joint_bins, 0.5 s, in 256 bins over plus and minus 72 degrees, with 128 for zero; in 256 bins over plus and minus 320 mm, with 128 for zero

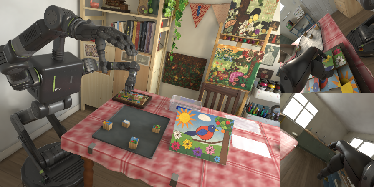R joints 139 26 -92 40 -89 49 -172, 749 -242 551, 63 8 -77, 76 15 63, 96, tips 15 -12 123, 21 106 124, 4 106 125, -13 107 122, -28 104 102. L joints 131 122 -108 111 114 -92 -71, 252 478 57, -1 0 -100, -40 92 1, 26, tips 16 -19 124, 15 -74 125, 6 -45 63, -10 -43 56, -22 -42 50. Torso joints 157. Base. Camera 1106 -657 702, -49 77 -41, 80 58 12

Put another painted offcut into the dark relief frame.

128 128 128 128 128 128 128 255 128 128 128 128 128 128 128 128 128 128 128 128 128 128 128 128 128 128 128 128 128 128 87 128 137 130 127 119 130 128 128 128 128 128 128 128 128 128 128 128 128 128
